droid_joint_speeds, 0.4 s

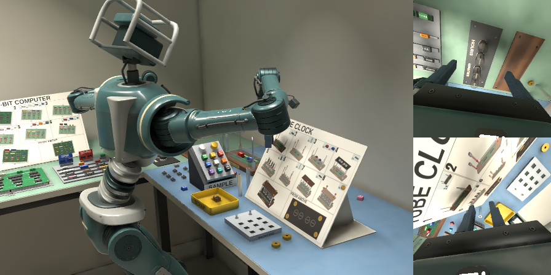R joints 108 58 -92 118 -75 98 -76, 382 -233 1007, 0 0 -100, -69 -73 0, 32. L joints 119 109 -108 123 88 -103 -75, 266 472 928, -1 0 -100, 100 0 -1, 109. Torso joints 340. Base. Camera -531 -1579 1512, 44 85 -28, 88 -47 -5

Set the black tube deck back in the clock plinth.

[0.00, 0.00, 0.00, 0.00, 0.00, 0.00, 0.00, 0.71, -0.09, 0.06, -0.08, 0.00, -0.09, 0.14, -0.06, 0.01, 0.000, 0.000, 0.000, 0.000]
